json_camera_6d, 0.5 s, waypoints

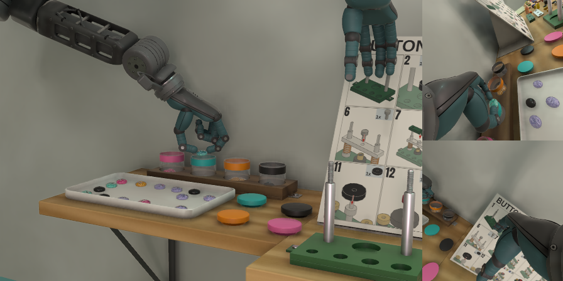R 228 -105 954, 0 98 17, 49 -15 86, 96, tips 15 -12 123, 21 106 124, 4 106 125, -13 107 122. L -17 29 1264, 3 98 22, -100 3 -1, 8, tips 18 -30 107, 18 -62 108, 6 -44 64, -10 -42 57. Camera 312, 0 -98 -17
{"right": {"position": [0.228, -0.105, 0.954], "rotation": [-0.871, -0.086, 0.483, 0.491, -0.151, 0.858], "gripper": 0.096, "thumb": [0.015, -0.012, 0.123], "index": [0.021, 0.106, 0.124], "middle": [0.004, 0.106, 0.125], "ring": [-0.013, 0.107, 0.122]}, "left": {"position": [-0.017, 0.029, 1.264], "rotation": [0.012, 0.217, -0.976, -1.000, 0.030, -0.006], "gripper": 0.008, "thumb": [0.018, -0.030, 0.107], "index": [0.018, -0.062, 0.108], "middle": [0.006, -0.044, 0.064], "ring": [-0.010, -0.042, 0.057]}}

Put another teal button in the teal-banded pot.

{"right": {"position": [0.228, -0.105, 0.954], "rotation": [-0.871, -0.086, 0.484, 0.491, -0.150, 0.858], "gripper": 0.096, "thumb": [0.015, -0.012, 0.123], "index": [0.021, 0.106, 0.124], "middle": [0.004, 0.106, 0.125], "ring": [-0.013, 0.107, 0.122]}, "left": {"position": [-0.013, 0.031, 1.285], "rotation": [0.011, 0.221, -0.975, -0.999, 0.032, -0.005], "gripper": 0.014, "thumb": [0.018, -0.025, 0.107], "index": [0.017, -0.066, 0.108], "middle": [0.006, -0.044, 0.065], "ring": [-0.010, -0.041, 0.058]}}
